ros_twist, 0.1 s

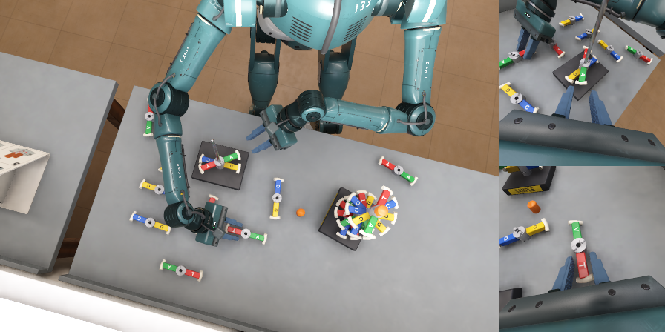R 602 -236 16, 19 67 -72, 96 -28 0, 30. L 367 -180 124, 25 -65 -71, -94 -35 -1, 30. Base. Camera 635 -207 1110, -20 1 -98, 2 100 1

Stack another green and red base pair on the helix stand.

right_twist: {linear: {x: -0.001, y: 0.004, z: -0.005}, angular: {x: 0.00, y: 0.01, z: -0.07}}
right_gripper: {position: 0.000}
left_twist: {linear: {x: 0.000, y: 0.000, z: 0.000}, angular: {x: 0.00, y: 0.00, z: 0.00}}
left_gripper: {position: 0.030}
cmd_vel: {linear: {x: 0.000, y: 0.000}, angular: {z: 0.00}}
